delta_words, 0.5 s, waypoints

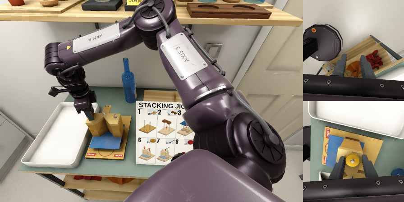R -264 479 382, 0 100 -1, -27 1 96, 38. L -430 481 -37, 0 100 1, -75 0 66, 30. Base. Head -49 46. Camera 1512, 0 72 69, 100 0 0

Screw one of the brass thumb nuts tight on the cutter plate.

R right 0 ccw 55 L right 0 tipaway 0
